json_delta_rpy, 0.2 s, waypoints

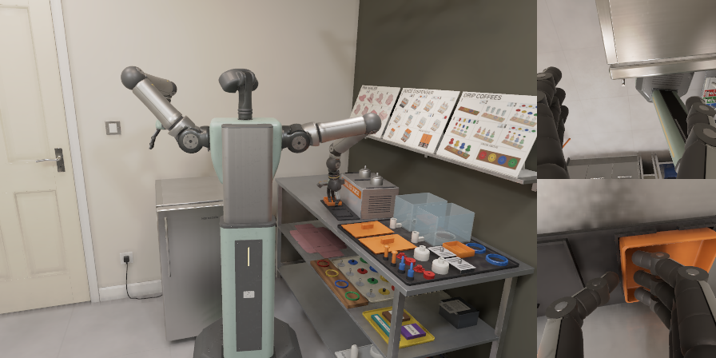R 331 -512 44, 16 -15 -98, 99 8 14, 15, tips 0 -17 145, 23 15 147, 0 15 147, -23 15 146. L 392 399 360, 0 0 -100, 0 -100 0, 126, tips 0 76 145, 23 -74 147, 0 -74 147, -23 -74 147. Base. Camera -1591 76 728, 96 -11 -27, -11 -99 1

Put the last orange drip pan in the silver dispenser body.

{"right": {"position": {"x": -0.4, "y": -0.5, "z": 22.1}, "thumb": {"thumb_x": 0.0, "thumb_y": 0.1, "thumb_z": 0.1}, "index": {"index_x": 0.0, "index_y": 0.9, "index_z": -0.8}, "middle": {"middle_x": 0.0, "middle_y": -0.2, "middle_z": 0.1}, "ring": {"ring_x": 0.0, "ring_y": -0.1, "ring_z": -0.8}}, "left": {"position": {"x": -0.1, "y": 0.3, "z": 0.0}}}
